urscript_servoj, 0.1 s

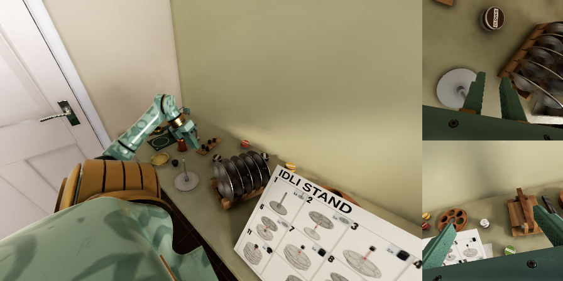R joints 29 110 19 135 -105 65 28, 440 -296 454, 85 18 -50, 22 -98 1, 110. L joints -20 54 60 110 -138 126 -26, 332 540 168, 38 -26 -89, 34 -85 40, 22. Torso joints 284. Base. Head 59 34. Camera 134 76 537, 43 70 -56, 85 -52 0
servoj([0.5113, 1.9170, 0.3383, 2.3581, -1.8351, 1.1272, 0.4972]) # right
rq_move(0) # right
servoj([-0.3487, 0.9490, 1.0445, 1.9180, -2.4167, 2.2018, -0.4495]) # left
rq_move(205) # left
set_torso([0.284])
set_base([0.000, 0.000, 0.0000])
set_head([1.0222, 0.5986])

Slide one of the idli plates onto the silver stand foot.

servoj([0.5121, 1.9161, 0.3380, 2.3577, -1.8346, 1.1277, 0.4958]) # right
servoj([-0.2359, 1.0500, 0.8801, 1.8599, -2.3981, 2.2227, -0.2565]) # left
set_head([1.0210, 0.5985])
